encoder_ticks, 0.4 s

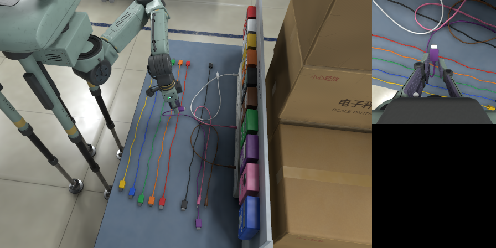R joints -63 108 75 140 -103 -87 -96, 557 -44 95, 17 6 -98, 29 -96 0, 19. Torso joints 612. Base. Camera 693 -717 975, -8 56 -82, 99 14 0
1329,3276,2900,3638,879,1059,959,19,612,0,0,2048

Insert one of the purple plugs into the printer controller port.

1546,3272,2928,3560,895,1037,923,0,611,0,0,2048
